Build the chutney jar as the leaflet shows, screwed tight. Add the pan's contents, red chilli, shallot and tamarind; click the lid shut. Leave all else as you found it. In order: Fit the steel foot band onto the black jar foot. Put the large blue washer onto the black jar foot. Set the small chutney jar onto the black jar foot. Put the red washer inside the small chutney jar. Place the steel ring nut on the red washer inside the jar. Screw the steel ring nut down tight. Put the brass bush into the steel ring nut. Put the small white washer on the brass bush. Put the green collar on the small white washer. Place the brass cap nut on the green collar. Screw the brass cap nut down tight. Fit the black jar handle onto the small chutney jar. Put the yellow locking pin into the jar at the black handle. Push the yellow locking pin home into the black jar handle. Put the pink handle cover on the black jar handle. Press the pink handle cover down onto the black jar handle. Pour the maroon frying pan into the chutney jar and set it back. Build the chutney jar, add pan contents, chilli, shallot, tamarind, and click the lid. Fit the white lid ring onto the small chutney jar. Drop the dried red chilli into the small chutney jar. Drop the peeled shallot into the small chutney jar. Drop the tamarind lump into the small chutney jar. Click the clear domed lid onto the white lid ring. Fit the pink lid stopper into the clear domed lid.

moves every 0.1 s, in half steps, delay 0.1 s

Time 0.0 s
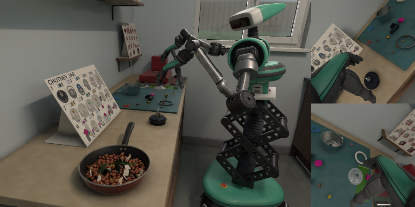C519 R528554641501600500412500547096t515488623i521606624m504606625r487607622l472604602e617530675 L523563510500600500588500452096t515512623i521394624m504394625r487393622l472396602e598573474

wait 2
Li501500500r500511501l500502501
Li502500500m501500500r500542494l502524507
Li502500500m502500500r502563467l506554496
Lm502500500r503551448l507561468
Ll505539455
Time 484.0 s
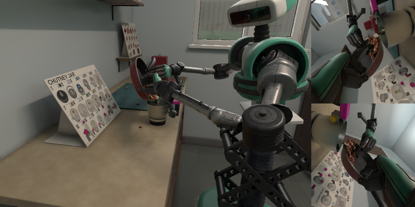C519 R496561531405522479516476404000t516541624i521553626m505553625r487556621l473553608e612561602 L489561480415522548456521413000t515460624i521448626m502448625r488446620l473442609e570557371

hold
hold
hold
hold
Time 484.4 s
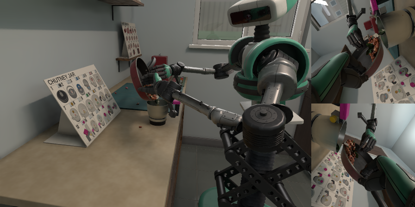C519 R496561531405522479516476404000t516541624i521553626m505553625r487556621l473553608e612560602 L488561480415522548456521413000t516460624i521448626m503448625r488446620l473442609e570557371

hold
R500498496499498488500 L502498502501500488500
R494498497496498474500 L496498502500498474500
R490498499495498468500 L492498503497498468500
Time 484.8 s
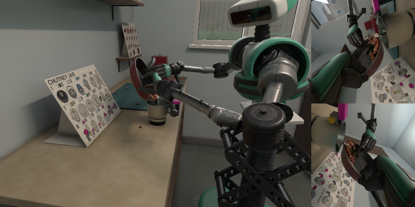C519 R496561531406527478515475404000t516541624i521553626m505553625r487555621l473553608e611559603 L488561480417527548457524413000t516460624i521449626m503448625r488446620l473442609e570556371

R490498499498498470500 L494500500498498470500
R492494497502496476500 L500504498502496478500
R491490493507494483500e470476500 L506506496507494485500
R493488491509492491500e472480498 L511510493511492491500
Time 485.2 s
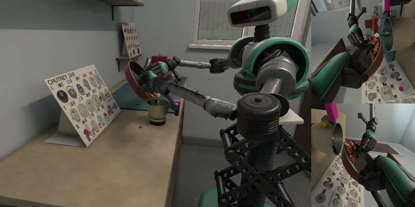C519 R493561531413544476512473405000t516541624i521553626m505553625r487555621l473553608e605552604 L487562480422542546465531412000t516460624i521449626m503448625r488446620l473442609e565549371

R493486491512490497500 L514510495514490497500
R495486492512490499500 L516510497514490499500
R495486492512490499500 L516510497514490499500
R495486490514490499500 L516510497514488499500
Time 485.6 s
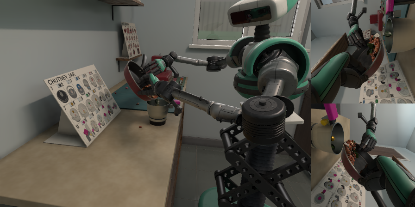C519 R490559530416548475518481404000t516541624i521553626m505553625r487555621l473553608e599549603 L488564479420541545472540413000t516460624i521449626m503448625r488446620l473442609e568550370

R493486491514490497500 L514510497514488499500
R495486488512488497500 L514510497512490499500
R495486488512488499500 L516510499514490499500
R495486488514490499500 L516510499514490499500
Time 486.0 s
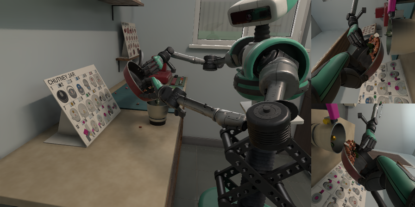C519 R488556528419552473526490404000t516541624i521553626m505552625r487555621l473553608e593547601 L490567478417538542479549415000t516460624i521449626m503448625r488446620l473442609e572554369

R495486488512492499500 L514508499512490499500e527536508
R499490492506494500500 L510502499508494499500e517524507
Le506508502
hold
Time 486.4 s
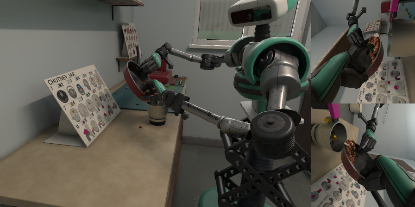C519 R487554526421554472531497405000t516541624i521553626m505553625r487555621l473553608e588545599 L491569477415536540484555418000t516460624i521449626m503448625r488446620l473442609e577561370

R504500498500500500500
R504500498
hold
hold
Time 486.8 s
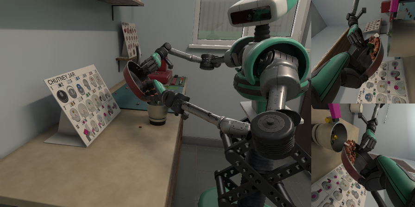C519 R487554526421554472531497405000t516541624i521553626m505553625r487555621l473553608e587545599 L491568477415535540484555418000t516460624i521449626m503448625r488446620l473442609e577561370

R508500495501500508500 L508500505503500510500
R511498491503500516500 L510502505505500518500e565612557
R517496487505498518500 L510506499508498519500e585632583
R515492485505496518500 L504504496508496519500m502508496r500501500
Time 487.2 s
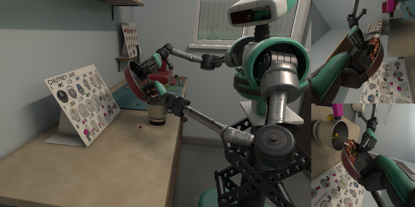C519 R487553526417549474531501405000t516541624i521552626m505552625r487555621l473553608e589546599 L491569477413528540480556419000t516461624i521449626m503449625r488446620l473442609e583572376

R491496493505498516500 L482504501505498518500
R478498498505498512500 L472502506503498512500
R521500492 L520500500502500506500
R571498484500500502500e551486530 L569496490502500504500
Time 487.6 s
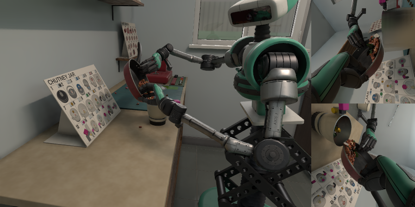C519 R485552525413542474532508406000t516541624i521552626m505552625r487555621l473553608e588546599 L488570477410517539477557421000t516460624i521449626m504448625r488446620l473442609e592590393

R530496494500500502500e517492511 L528494500
R462494505e466504481 L461492513500500504500
R486504499500498500500e494504497 L485498507
R547508488500500500500e540494521 L548502494502500502500
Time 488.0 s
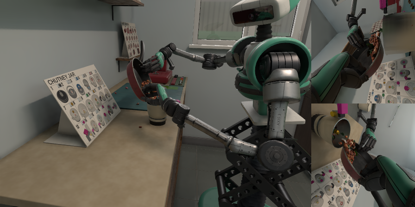C519 R487551525412541474532510406000t516541624i521552626m505552625r487555621l473553608e590545600 L489570477409515539476557421000t516461624i521449626m504449625r488446620l473442609e596591395

R526498494500500502500e515500507 L526494500
R468490505500498504500e466506481 L467488513
R492500499e492502497 L490496505500500502500
R547508488500500500500t504537479i498479490e540494521 L548502494
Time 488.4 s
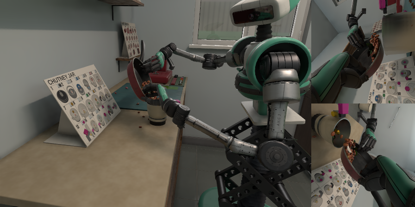C519 R487550525412539474533511406000t516541624i521552626m505552625r487555621l473553608e590545600 L490570477409514539475558422000t516460624i521449626m504449625r488446620l473442609e597592397

R522502494e515500507 L520496500500500502500
R464492505500500504500e466506481 L463488513500500504500t504463479r500502499
R492500499e492502495 L490496505502500504500
R549508486e538490521 L550502494
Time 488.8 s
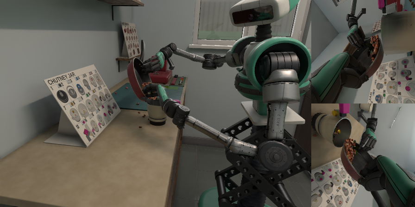C519 R487550525411538475532512406000t516541624i522552626m505552625r487555621l473553608e590545600 L490570477409512539475558422000t516460624i521449626m504449625r488447620l473442609e597593398

R524500494500498502500 L524496500
R464494505 L463490513500500504500
R490500499 L489496507e489502507
R549508488500500500500 L550502494e553496486
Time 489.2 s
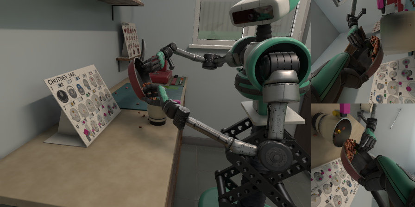C519 R487550524411538474533513406000t516541624i522552626m505552625r487555621l473553608e590545600 L490570477408510538474558423000t516461624i521449626m504449625r488447620l473442609e599594401

R526500494502500502500 L524494500502500502500e518500497
R466492505 L463488511502500504500
R490500499 L488494505
R553508486500500500500 L553502492500500502500
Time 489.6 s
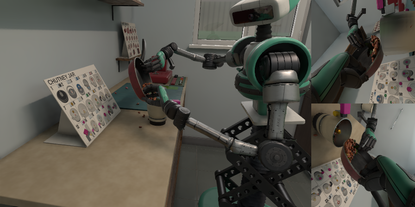C519 R488549524411537475533515407000t516541624i522552626m505552625r487555621l473553608e590545601 L490570477408509538474559423000t516460624i521449626m504449625r488447620l473442609e600595402

R549502488 L548496496
R500494500 L498488506e482500499
R474500502 L475492508i497521490m500507496e464498499
L482500503
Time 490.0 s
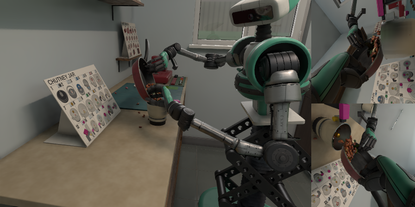C519 R492549524410537475532515407000t516541624i522552626m505552625r487555621l473553608e594545602 L495570477408508538474558423000t516461624i521449626m504449625r488447620l473442609e604595402

L498496504500502500500
R510500497
L510490503
hold
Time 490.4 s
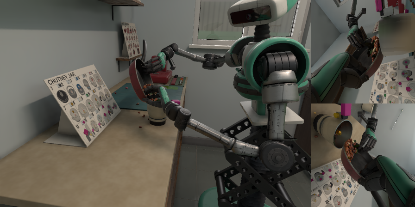C519 R491550524411537475533515407000t516541624i522552626m505552625r487555621l473553608e592545601 L493571477408509538474559423000t516461624i522449626m504449625r488447620l473442609e602595402

hold
Lm501506497r501502500
hold
hold
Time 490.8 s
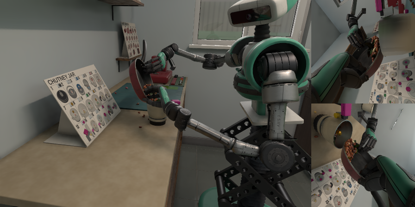C519 R490550524411537475533515407000t516541624i522552626m505552625r487555621l473553608e592545601 L493571477408509538474559423000t516461624i522449626m504448625r488447620l473442609e602595402

hold
R505500488 L506494496
R504502480 L505494490
R506502475 L505494484
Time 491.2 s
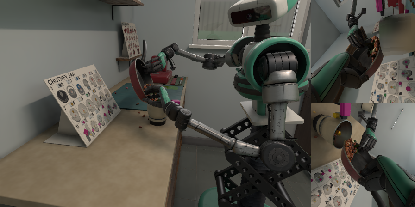C519 R490550523411537475532515407000t516541624i522552626m505552625r487555621l473553608e592545601 L493571476408509538474559423000t516461624i522449626m504448625r488447620l473442609e603595402

R502502478500498500500 L501492486
R479502488e477500488 L480494498
R468502497 L468494507
R519502492 L520496502
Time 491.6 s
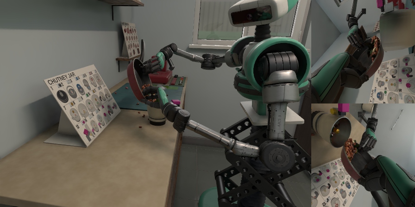C519 R487550520411537475533516407000t516541624i522552626m505552625r487555621l473553608e589545600 L490571473408509538474559423000t516461624i522449626m504448625r488447620l473442609e602595402

R575502482500498500500 L574496492502500502500
R531498491502498500500 L530492502e520500498
R458496503 L457490516502500502500
R482504495e490498495 L483498507
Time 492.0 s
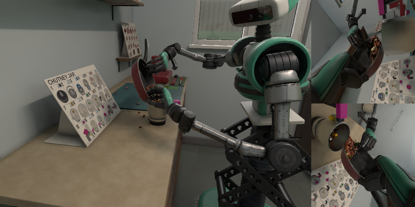C519 R492548520411537475533517407000t516541624i522552626m505552625r487555621l473553608e591545601 L494570473408507538474559424000t516461624i522449626m504449625r488447620l473442609e607595402

R549510484502498498500 L550502494502502500500
R527498492 L526492502502502502500
R464492505 L463486515502500502500t505462479i497520490r500503499e447504512
R488502497500498500500 L489494507e486500499
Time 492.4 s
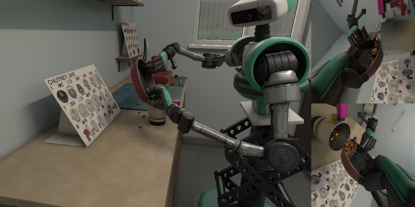C519 R491548519411537475534518408000t516540624i522552626m505552625r487555621l473553608e590544601 L494571473408507538474561425000t516461624i522449626m504449625r488447620l473442609e607596404

R549510484 L552502494502500500500e559496489
R521502490502498500500 L524494500
R462494503 L459488515
R488500497e490498495 L487494507502500502500
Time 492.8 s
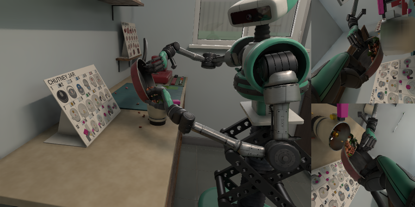C519 R491548519411537474535519408000t516540624i522552626m505552625r487555621l473553608e590544601 L494571473407507537475562425000t516461624i520449626m504448625r488448620l473442609e608596404

R551508486502500498500e536488523 L552500496
R523502492e511496507 L524494502502500502500
R462494503500498502500e466506477 L461486513
R488504497500498500500e489502493 L489494507502500500500
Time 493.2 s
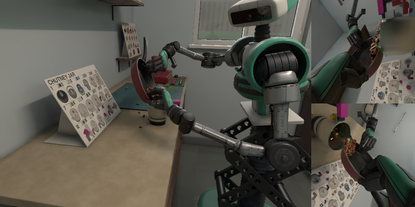C519 R491547519411538475534521408000t516540624i522552626m505552625r487555621l473553608e589543601 L494571473407506537475562426000t516460624i520449626m504449625r488448620l473442609e609597406

R555510485502498498500 L556500493
R551504488 L550494496
R500494498 L497484506e480502500
R474502500 L473492510e464502501
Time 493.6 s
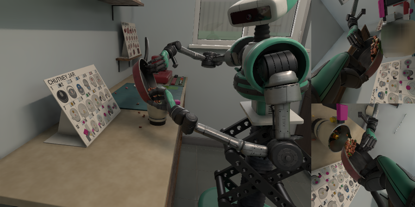C519 R494547518411538475535522409000t516540624i522552626m505552625r487555621l473553608e590543601 L498571473407506536475563426000t516460624i520449626m504449625r488448620l473442609e612596407

Le484500499
R498506496 L498494504r501504498
hold
Rt505538479
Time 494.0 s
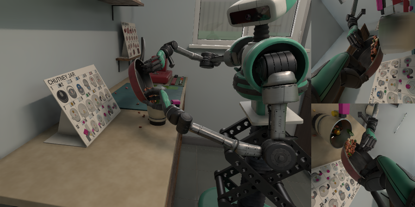C519 R490548519411539475535521409000t516540624i522552626m505552625r487555621l473553608e588543600 L493572473407507536476563426000t516461624i520449626m504449625r488448620l473442609e607597407

hold
Lm500505498r500502499
hold
hold
